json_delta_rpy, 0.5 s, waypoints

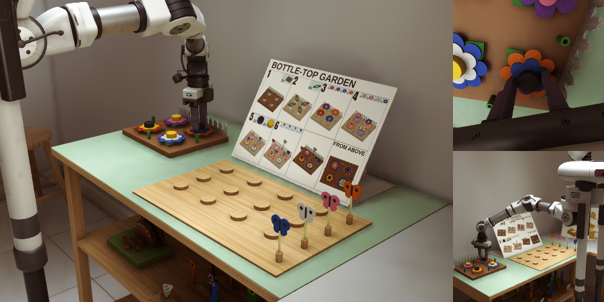R 865 67 54, 1 -2 -100, 98 21 0, 38. Base. Camera -360 -993 601, 73 57 -37, 61 -79 0

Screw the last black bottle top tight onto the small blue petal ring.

{"arm": {"position": {"x": 0.1, "y": 0.0, "z": 0.2}, "rotation": {"roll": -0.4, "pitch": 1.1, "yaw": 63.6}}, "base": {"forward": -0.1, "left": -0.1, "turn_left": 0.0}}
